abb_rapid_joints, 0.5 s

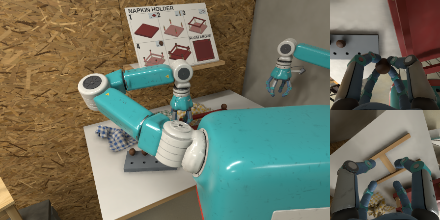R joints 91 58 -64 85 98 -102 -77, 519 -256 173, 0 0 -100, -58 82 -1, 51, tips 0 -32 123, 32 0 123, 0 32 123, -32 0 123. L joints 88 74 -56 136 -67 95 37, 305 231 164, -1 0 -100, 69 -72 -1, 19, tips 0 14 121, 19 0 122, 0 -18 123, -14 0 121. Torso joints 375. Base. Camera -369 307 603, 87 -2 -49, -4 -100 -4
T_ROB_R: MoveAbsJ [90.5,57.6,-64.1,85.4,98.0,-101.7,-76.7], vmax, fine, tool0;
T_ROB_R: g_MoveTo 50.6;
T_ROB_R: Set_thumb [0.0,-31.9,123.2];
T_ROB_R: Set_index [32.1,0.0,122.9];
T_ROB_R: Set_middle [0.0,32.1,122.8];
T_ROB_R: Set_ring [-31.7,0.0,122.6];
T_ROB_L: MoveAbsJ [87.8,74.2,-56.3,135.7,-67.0,95.4,37.3], vmax, fine, tool0;
T_ROB_L: g_MoveTo 19.4;
T_ROB_L: Set_thumb [0.0,14.4,121.1];
T_ROB_L: Set_index [18.8,0.0,122.4];
T_ROB_L: Set_middle [0.0,-18.4,122.6];
T_ROB_L: Set_ring [-14.1,0.0,121.3];
Set_torso [374.7];
Set_base [0.0,0.0,0.0];

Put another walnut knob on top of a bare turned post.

T_ROB_R: g_MoveTo 50.4;
T_ROB_R: Set_thumb [0.0,-31.8,123.2];
T_ROB_R: Set_index [32.5,0.0,123.0];
T_ROB_R: Set_middle [0.0,32.0,122.9];
T_ROB_R: Set_ring [-31.6,0.0,122.7];
T_ROB_L: MoveAbsJ [96.0,52.9,-60.4,128.8,-69.2,95.0,52.6], vmax, fine, tool0;
T_ROB_L: g_MoveTo 3.9;
T_ROB_L: Set_thumb [1.0,-1.6,112.1];
T_ROB_L: Set_index [-12.2,-3.0,101.4];
T_ROB_L: Set_middle [2.0,13.6,100.6];
T_ROB_L: Set_ring [10.9,-3.0,105.3];
